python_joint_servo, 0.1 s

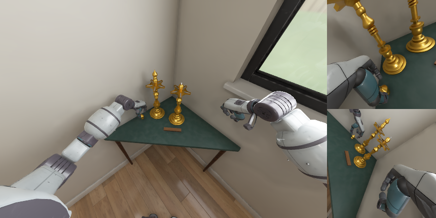R joints 23 55 -13 129 41 -75 -2, 573 -325 297, 20 -28 -94, 82 58 0, 0, tips 24 45 133, 27 71 136, 9 55 93. L joints 35 34 -29 90 39 -58 3, 725 244 69, 0 -1 -100, -93 36 0, 28, tips 21 -24 153, 22 -91 155, 8 -55 93. Torso joints 547. Base. Head 6 48. Camera 135 8 804, 67 7 -74, 10 -100 0
right.servo_j([0.398, 0.951, -0.224, 2.252, 0.724, -1.308, -0.039])
right.gripper.move(0.000)
right.move_thumb(0.024, 0.045, 0.133)
right.move_index(0.027, 0.071, 0.136)
right.move_middle(0.009, 0.055, 0.093)
left.servo_j([0.615, 0.596, -0.514, 1.567, 0.675, -1.012, 0.057])
left.gripper.move(0.028)
left.move_thumb(0.021, -0.024, 0.153)
left.move_index(0.022, -0.091, 0.155)
left.move_middle(0.008, -0.055, 0.093)
torso.move(0.547)
base.move(0.000, 0.000, 0.000)
head.move(0.099, 0.839)

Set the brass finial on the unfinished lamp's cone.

right.servo_j([0.398, 0.952, -0.223, 2.253, 0.724, -1.308, -0.038])
right.move_index(0.026, 0.071, 0.136)
right.move_middle(0.008, 0.055, 0.092)
left.servo_j([0.606, 0.586, -0.519, 1.512, 0.678, -0.960, 0.026])
left.move_thumb(0.021, -0.025, 0.153)
head.move(0.098, 0.839)
